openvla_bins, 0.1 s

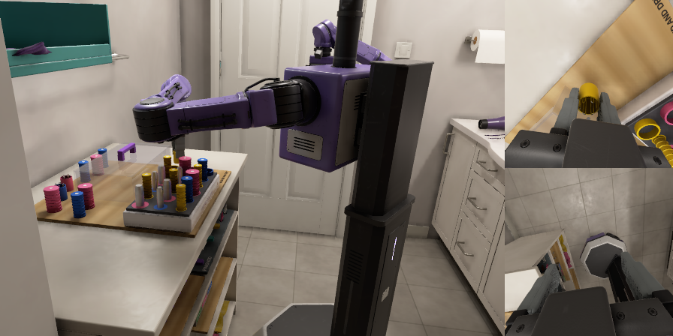R 269 -325 1509, -4 94 34, 99 9 -13, 94. L -246 -51 1247, -4 94 35, 43 33 -84, 31. Camera 1266, 4 -94 -34

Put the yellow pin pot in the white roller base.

128 128 128 128 128 128 255 130 129 110 127 121 126 68
